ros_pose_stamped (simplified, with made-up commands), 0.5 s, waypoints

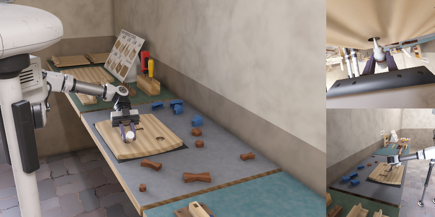R 644 -44 912, -56 -67 -49, 77 -64 1, 29. Base. Camera -303 -833 1535, 77 51 -38, 56 -83 2
pose: {position: {x: 0.6442, y: -0.0435, z: 0.9117}, orientation: {x: 0.781, y: 0.365, z: -0.458, w: 0.218}}
gripper: {position: 0.0290}
base: {forward: 0.0000, left: 0.0000, turn_left: 0.000}

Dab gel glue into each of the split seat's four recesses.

pose: {position: {x: 0.6440, y: -0.0436, z: 0.9066}, orientation: {x: 0.781, y: 0.365, z: -0.458, w: 0.218}}
gripper: {position: 0.0253}
base: {forward: 0.0001, left: 0.0001, turn_left: 0.000}
